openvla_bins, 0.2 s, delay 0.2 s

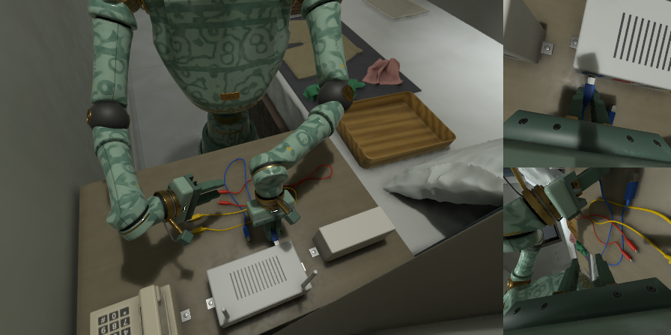R -88 55 649, 71 -20 68, -35 73 58, 31. L 57 178 686, 10 82 57, -94 27 -21, 15. Base. Camera 702, 2 -58 -82

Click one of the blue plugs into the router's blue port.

128 128 128 128 128 128 71 128 129 127 128 128 128 0 128 128 128
